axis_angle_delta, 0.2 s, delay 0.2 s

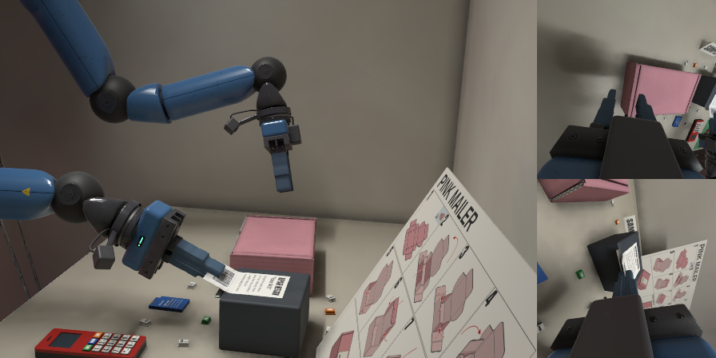R 537 -221 889, 90 -10 -42, 41 -5 91, 0. L 620 156 922, 20 -31 -93, -5 -95 31, 38. Base. Camera 663 -1057 1233, -6 97 -24, 100 7 3

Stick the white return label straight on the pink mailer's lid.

right position: -0.7 0.1 3.6; rotation: 0.45 0.89 -0.05 0.5; gripper: 0.0
left position: 0.0 0.0 0.0
base: 0.0 0.0 0.0
